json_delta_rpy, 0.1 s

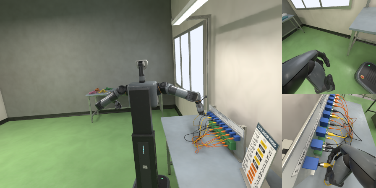R 226 -607 169, 42 -32 -85, -88 7 -46, 1, tips 16 33 108, 25 56 109, 6 45 63, -14 43 57. L 380 412 194, -38 -16 -91, -89 35 31, 13, tips 18 -26 108, 26 -67 108, 6 -44 75, -13 -41 67. Base. Camera -1665 -356 849, 95 21 -22, 20 -98 -9

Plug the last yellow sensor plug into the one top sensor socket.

{"right": {"position": {"x": 1.7, "y": -1.2, "z": 0.8}, "rotation": {"roll": -0.5, "pitch": -0.2, "yaw": 0.2}, "grip": 0.00, "index": {"index_x": 0.0, "index_y": -0.5, "index_z": -1.0}}, "left": {"grip": 0.14}}
